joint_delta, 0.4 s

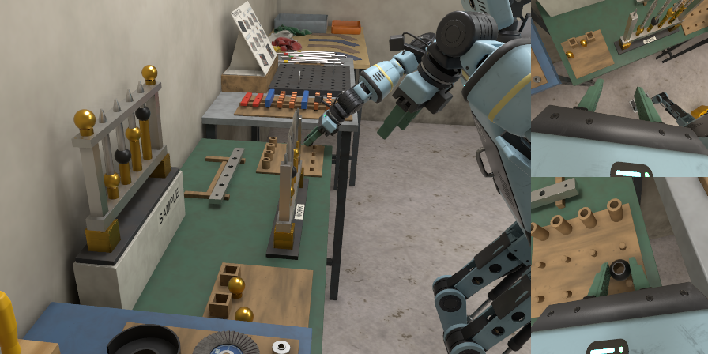R joints 117 72 -123 97 40 -25 63, 578 -474 36, 68 0 -73, 0 -100 0, 34. L joints 152 85 -84 126 -67 91 -166, 381 339 396, 41 -29 -86, -57 -82 1, 56. Torso joints 406. Base. Camera 495 1244 718, 12 -89 -44, -99 -14 0

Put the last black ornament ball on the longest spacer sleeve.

R569533533626544369475466 L500500500500500500500500 B500500500
